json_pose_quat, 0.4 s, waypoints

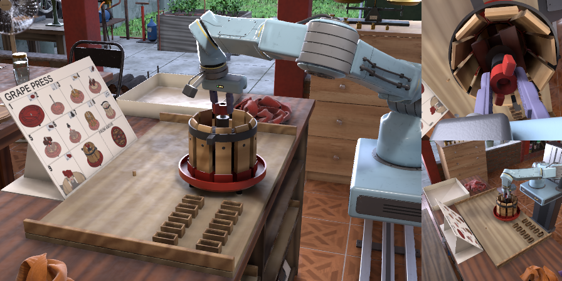R 525 120 214, -3 -20 -98, -99 17 0, 29. Base. Camera 167 1302 621, 28 -88 -37, -95 -30 0
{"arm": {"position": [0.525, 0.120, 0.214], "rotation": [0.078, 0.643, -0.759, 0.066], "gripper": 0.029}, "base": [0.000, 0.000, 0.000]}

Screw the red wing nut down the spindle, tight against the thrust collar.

{"arm": {"position": [0.524, 0.113, 0.213], "rotation": [0.091, 0.448, -0.888, 0.045], "gripper": 0.000}}
